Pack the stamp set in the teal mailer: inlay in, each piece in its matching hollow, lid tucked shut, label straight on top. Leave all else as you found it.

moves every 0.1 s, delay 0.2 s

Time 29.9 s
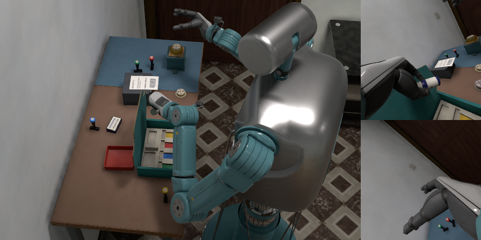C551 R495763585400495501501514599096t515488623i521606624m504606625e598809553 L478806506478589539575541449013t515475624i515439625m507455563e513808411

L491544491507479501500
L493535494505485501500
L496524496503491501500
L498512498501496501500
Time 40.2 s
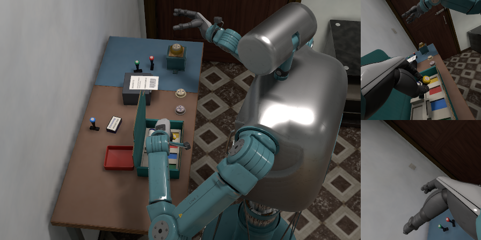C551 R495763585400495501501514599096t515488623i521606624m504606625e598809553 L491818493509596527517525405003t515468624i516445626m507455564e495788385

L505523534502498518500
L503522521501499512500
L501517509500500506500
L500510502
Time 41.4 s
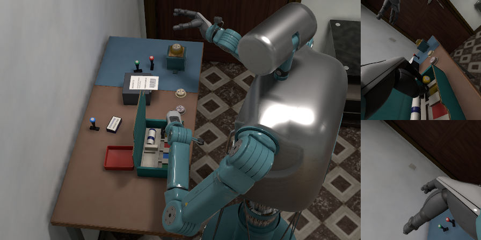C551 R495763586400495501501514599096t515488623i521606624m504606625e598809553 L491832509479594528510531405003t515468624i516445626m507455564e503801400

L500507500
hold
hold
hold
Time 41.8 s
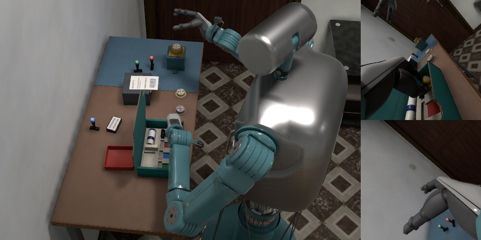C551 R495763586400495501501514599096t515488623i521606624m504606625e598809553 L491835509479594528510531405003t515468624i516445626m507455564e504801400

Lt501493498i501506498
Lt500499500i500501500
Lt500501500i500499500
Lt500502500i500499500
Lt500502500i500498500
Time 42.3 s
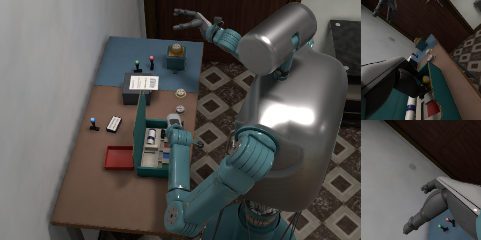C551 R495763586400495501501514599096t515488623i521606624m504606625e598809553 L491835509479594528510531405005t515469624i516443626m507455564e504801400

Lt500502500i499497500
Lt500504500i499492500m500500502
Lt500503500m500500504
Lt501500500m500501504
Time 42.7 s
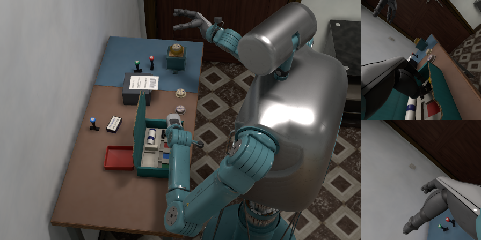C551 R495763586400495501501514599096t515488623i521606624m504606625e598809553 L490835509479594528510531405010t515472624i515440626m507455564e504801400

Lt500498500m500503505
Lm500502504
Lm500501504
L500496500
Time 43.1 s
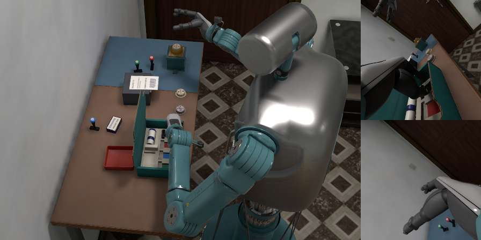C551 R495763585400495501501514599096t515488623i521606624m504606625e598809553 L490835509479594528510531405011t515472624i515435626m507458570e504801400

L501489499
L502482499m499499501
L503478498m499499501
L503477498
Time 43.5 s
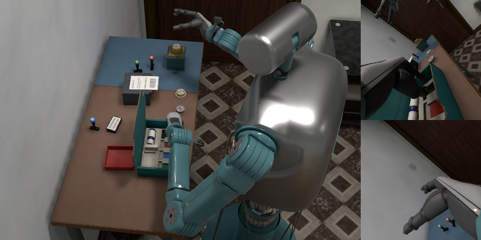C551 R495763585400495501501514599096t515488623i521606624m504606625e598809553 L491831508479594528510531405011t515472624i515434626m507458573e503800400

L503481498m500499501
L502487499m500499501
L501494499
hold
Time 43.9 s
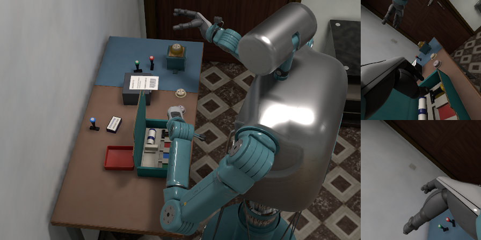C551 R495763586400495501501514599096t515488623i521606624m504606625e598809553 L492823508479594528510531405011t515472624i515434626m506457574e501799400

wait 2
Rm500499500
Ri498500500m500485500
Ri496500500m500453485
Ri495500500m501445465
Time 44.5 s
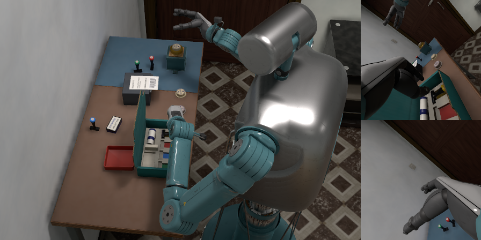C551 R495763586400495501501514599096t515488623i521606624m504602625e598809553 L492822507479594528510531405011t515472624i515434626m506456574e501799400

Rm502459453
Ri498500500m502483465
hold
Rm501499494
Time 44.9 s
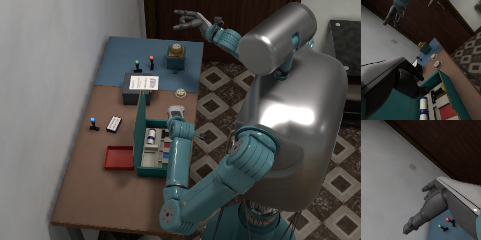C551 R495763586400495501501514599071t515488623i516604624m506545580e598809553 L492822507479594528510531405011t515472624i515434626m506456574e501799400

hold
R496503498500498498500t500505501i500495501m500500499 L501495500
R490509494500495493500t500511501i500489501 L502485499
R482515489501491488500t500512501i500488501 L496473495501501497500
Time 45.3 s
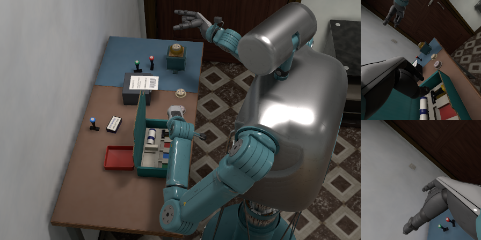C551 R495764585400496500500514599070t515489623i516604624m507544574e598809554 L492822507479594528510531405011t515472624i515434626m506456574e500799400

R474521485502487483500t500511500i500494500 L486464489502502494500
R468526482503484480500t500505500i500495500 L479462479502502492500
R466527481504483479500t500504500i500495500e481478534 L477466468502501491500
R467526481506483479500t500512500i500485500m500500498 L479474459501501490500
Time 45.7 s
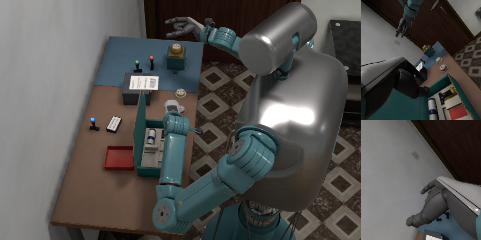C551 R484773578403519483485513598050t515503624i516592625m506544574e594804564 L488808503486594531511532406011t515472624i515434626m506456574e493791396

R467526481507483479500t500501500i500499500m500499500 L482482452500500491500
R466527480508483480500m500500501 L485487449500500492500
R465527479509483481500 L487490448500500493500
R465527479511483481500 L487491448500499495500
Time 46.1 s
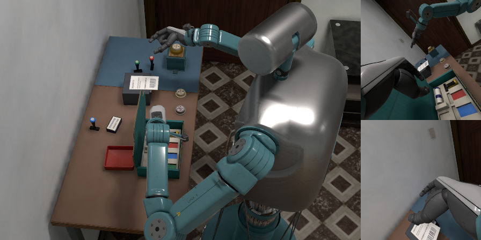C551 R471786569420549464465510593043t516506624i516587625m506543574e582795574 L481799483499595532514532406011t515472624i515434626m506456574e493778375

R465527479512484482500 L486491449499499497500
R465527479513484483500 L481488453497500500500
R466526479514484484500 L474482459496501503500
R470523481512486487500 L471476465496501504500
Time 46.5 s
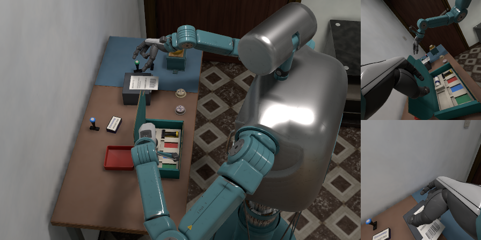C551 R457799560447574459445507583047t516505624i516589625m506544575e563789573 L474794461502595531517530406011t515472624i515434626m506456574e500762356

R478517485509490491500 L470473470497501505500
R487510491506494495500 L475476476498501504500
R495504497503497498500 L483482481
L491490488499500500500
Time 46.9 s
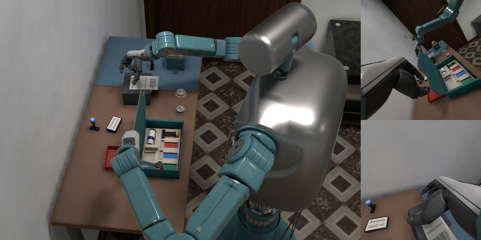C551 R448807553465586464433504574047t516504624i516589625m506544575e551784568 L462784447496596527513527405011t515472624i515434626m506456574e503753352

L497496495
hold
hold
R500500500
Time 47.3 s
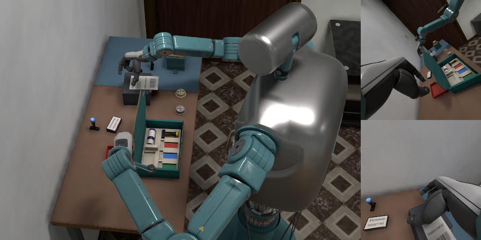C551 R447808553465587464433504574047t516504624i516589625m506544575e550784568 L460781444496597526513526404011t515472624i515434626m506456574e503751351

hold
B500499501
B499495506
B498487514
B497477525
B497468535
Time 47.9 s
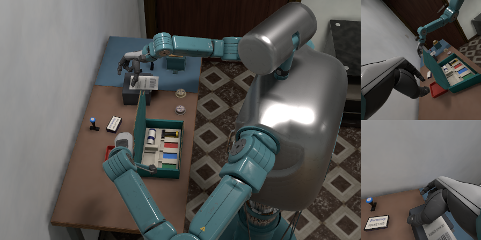C551 R447808552466587463431504572047t516504624i516589625m506544575e550784569 L461781443495596526515526405011t515472624i515434626m506456574e507751352

B497460544
B496452552
B496446559
B496441565
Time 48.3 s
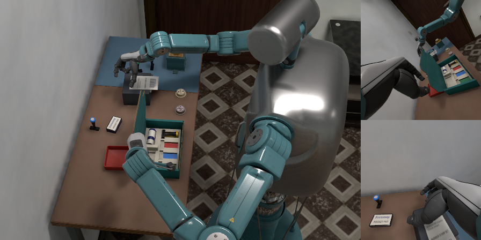C551 R444808549471587459422504563047t516504624i516589625m506544575e543784580 L473781444492596525528526408011t515472624i515434626m506456574e530751358

B496438570
B496435572
B496434573
B496434573
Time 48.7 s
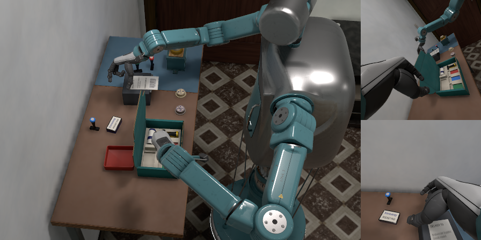C551 R440807544481587454411504545047t516504624i516589625m506544575e531784594 L491781447487596523547526416011t515472624i515434626m506456574e565751375

B496435572
B497438569
B497442564
B496447558
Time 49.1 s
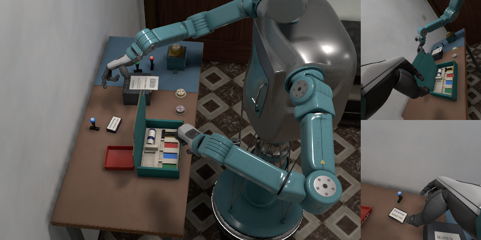C551 R437807537491587451403504524047t516504624i516589625m506544575e514784607 L508781454482596519565526428011t515472624i515434626m506456574e596751401

B496454551
B497462544
B497470535
B498478524
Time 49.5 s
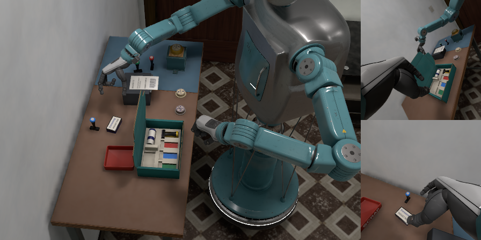C551 R436807532500586450400504507047t516504624i516589625m506544575e500784613 L520781462479597516575526440011t515472624i515434626m506456574e615751423

B499487514
hold
hold
hold
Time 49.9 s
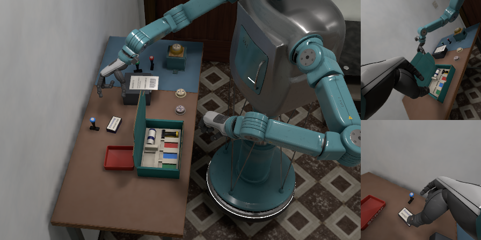C551 R435808530502586450400504502047t516504624i516589625m506544575e496784615 L523781464478597515578526444011t515472624i515434626m506456574e620751431

hold
hold
hold
hold
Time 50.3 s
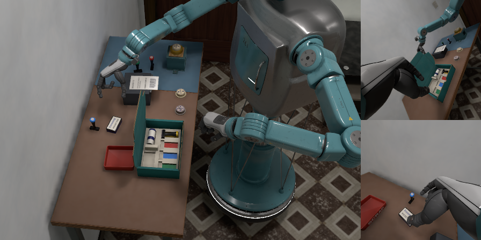C551 R435808530502586450400504502047t516504624i516589625m506544575e496784614 L523781464479597515578526444011t515472624i515434626m506456574e620751430

R500507499
R499516498
R498527497
R497534497
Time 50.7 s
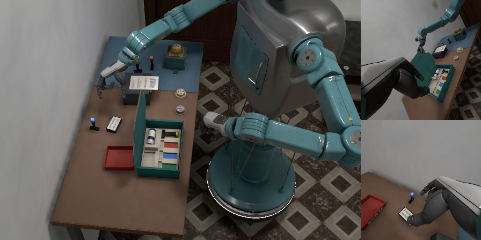C551 R435811529502587450400504502047t516504624i516589625m506544575e497785614 L523781464479597515578526444011t515472624i515434626m506456574e620751431

R498537495
R499534492
R500526493
R500517495
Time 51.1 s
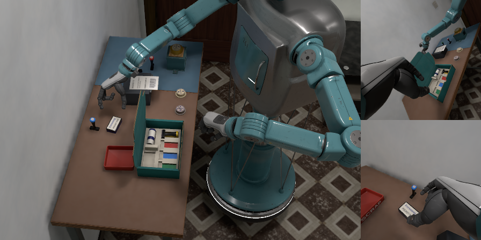C551 R434825527502587450400504502047t516504624i516589625m506544575e500789611 L523781464479597515578526444011t515472624i515434626m506456574e620751431

R500508498
R500503499500499500500
hold
hold
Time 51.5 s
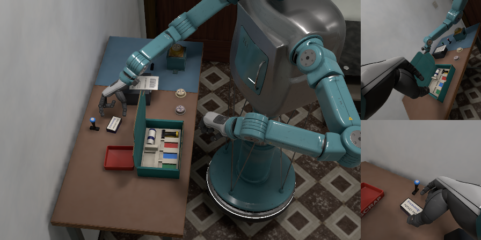C551 R434830526502587450400504502047t516504624i516589625m506544575e501790609 L523781464479597515578526444011t515472624i515434626m506456574e620751431

R500506497t500503500i500496500
R500514494t500505500i500494500
R501518493i499494500
R501518493t499505500i499494500
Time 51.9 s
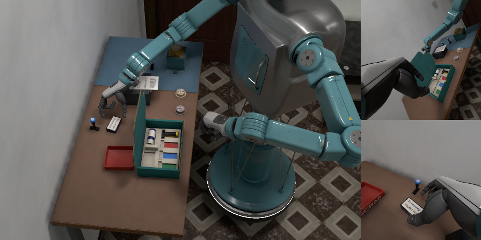C551 R434833525503587450400504501043t516507624i516586625m506544575e502791607 L523781464479597515578526444011t515472624i515434626m506456574e620751431

R500515494t500504500i500495500
R500511495t500504500i500495500
Rt500503500i500495500
Rt500504500i500495500
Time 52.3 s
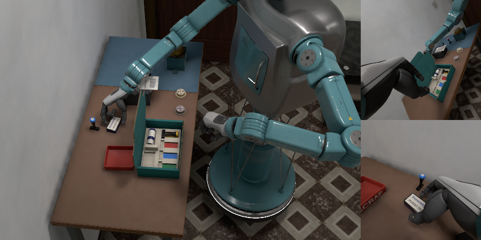C551 R434839522503587450400504501034t515512624i515579625m506544575e503792603 L523781464479597515578526444011t515472624i515434626m506456574e620751431

R500500500t500504500i500495500
Rt500504500i500495500
Rt500504500i500495500
Rt500504500i500495500
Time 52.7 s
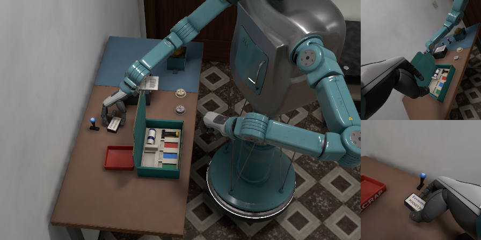C551 R434840522503587450400504501027t515516624i515573625m506544575e503792603 L523781464479597515578526444011t515472624i515434626m506456574e620751431

Rt500502500i500498500
Rt501506499i501495499m500500498
Rt500510499i501491498m500500497
Ri501490498m500500497
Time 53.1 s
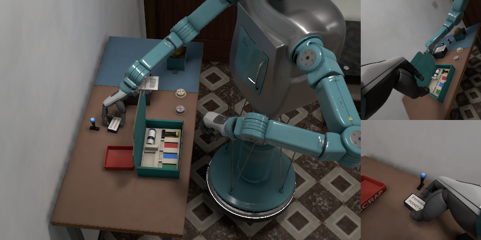C551 R434840522503587450400504501025t515517624i515571626m506544574e503792603 L523781464479597515578526444011t515472624i515434626m506456574e620751431

Rt501511499i501489498m500500497
Rt501511498m500500497
R500499501i501489498m500500497
R499494503m500500497
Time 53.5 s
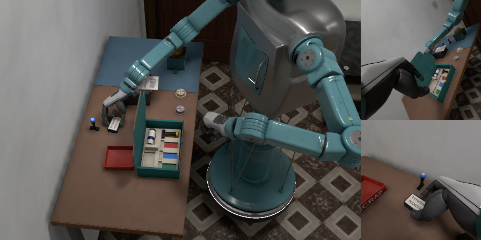C551 R434840522503587450400504501024t515518625i515571625m506544570e503792603 L523781464479597515578526444011t515472624i515434626m506456574e620751431

R498488505e495497509
R498485506m500500497e494496510
R499486506e496497508
R499490503m500500497e498498504
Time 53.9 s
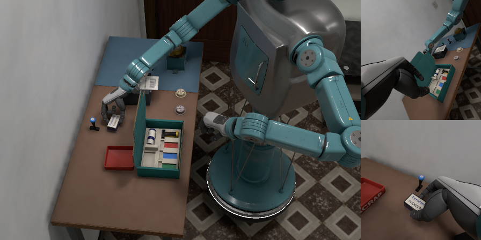C551 R434836524503587450400504501023t515519624i515571625m507544567e502791606 L523781464479597515578526444011t515472624i515434626m506456574e620751431

Re499499501
hold
Rm500501498
R500498500
R501490502
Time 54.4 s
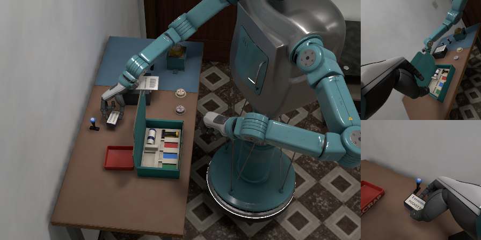C551 R434833524503587450400504501023t515519624i515571625m507544564e501790607 L523781464479597515578526444011t515472624i515434626m506456574e620751431

R504480505499499501500
R514471512498497502500
R524467520497495502500
R532470527497493503500
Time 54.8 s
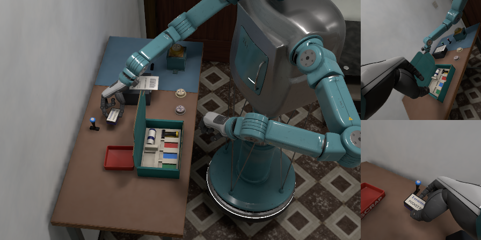C551 R435827526502586449400503500024t515519624i515571625m507545562e501791613 L523781464479597515578526444011t515472624i515434626m506456574e620751431

R539476529496492504500e512502551
R544483528496492505500e516501551
R548487525496492505500
R552492516498493506500
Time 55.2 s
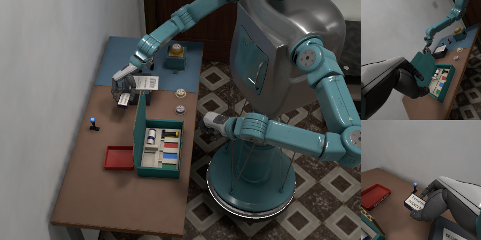C551 R449815537502583445400497491024t515519624i515571625m507545562e506792633 L523781464478597515578526444011t515472624i515434626m506456574e620751431

R553497504500495507500
R550503486503498508500
R544507470506500508500
R534508458507502508500e510524451
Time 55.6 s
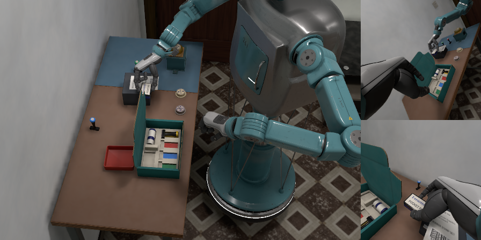C551 R471812542498583444403486483024t515519624i515571625m507545562e515797641 L523781464479597515578526444011t515472624i515434626m506456574e620751431

R524509451507504508500e507519441
R515510447506504508500e506513438
R508510445505503507500e505506440
R500509445504502506500e503499444
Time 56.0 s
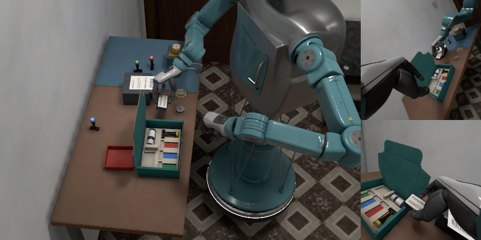C551 R484816524486587452404476485024t515519624i515571625m507545562e519805617 L523781464479597515578526444011t515472624i515434626m506456574e620751431

R494508446502500505500e501493448
R488508448500499504500e499489454
R483509449499498503500e492482458
R479511452498497503500e483474463
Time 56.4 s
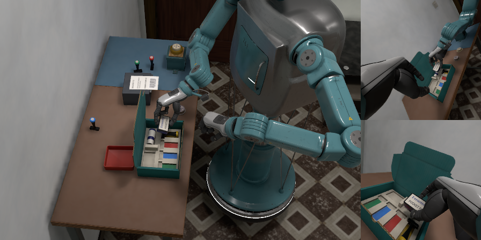C551 R483820501477587457406468485024t515519624i515571625m507545562e520803594 L523781464479597515578526444011t515472624i515434626m506456574e620751431

R478512458497497502500e480470468
R482514472497498501500e485475477
R488514485e492484487
R494509495499499500500e496493495
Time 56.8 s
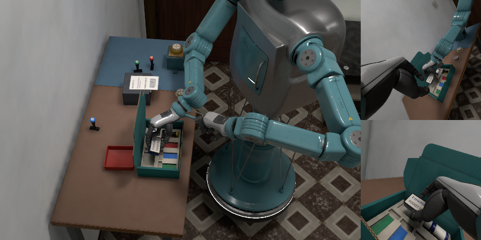C551 R476825481475585454408464483024t515519624i515571625m507545562e514792580 L523781464479597515578526444011t515472624i515434626m506456574e620751431

R498504499
hold
hold
R498506501e498498500
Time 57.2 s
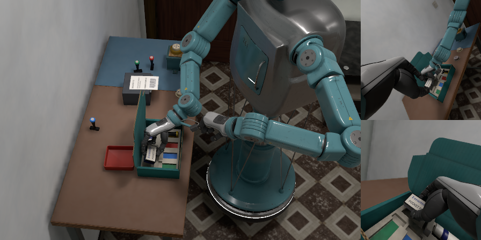C551 R473828478475585453409463482024t515519624i515571625m507545562e513790578 L523781464479597515578526444011t515472624i515434626m506456574e620751431

R498512501499501500500e497496499
R498514501e497496498
R499512501e499497498
R500509501e499498498
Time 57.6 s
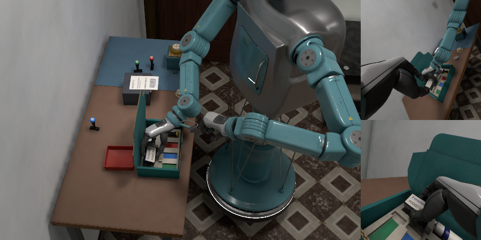C551 R473831479475584453409463483024t515519624i515571625m507545562e512789578 L523781464479597515578526444011t515472624i515434626m506456574e620751431

R500506500e499498498
Re499498498
R499502500501500500500
hold
